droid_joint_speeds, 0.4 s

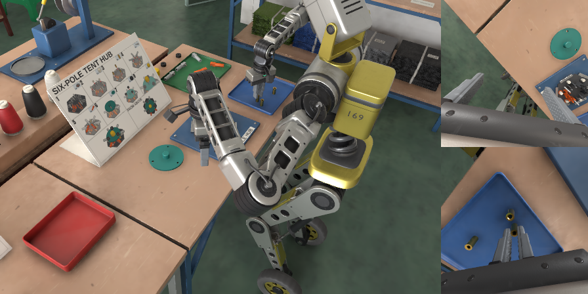R joints 83 49 -103 126 -105 78 -70, 329 -163 40, 0 0 -100, 51 86 0, 12. L joints 124 95 -98 129 -75 112 -106, 271 377 240, 0 0 -100, 60 -80 0, 110. Torso joints 388. Base. Camera -110 1018 997, 32 -63 -71, -87 -48 4

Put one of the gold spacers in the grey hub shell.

[0.29, 0.03, 0.15, 0.10, 0.37, 0.19, 0.00, 1.00, 0.00, 0.00, 0.00, 0.00, 0.00, 0.00, 0.00, 0.00, 0.001, 0.000, 0.000, 0.000]
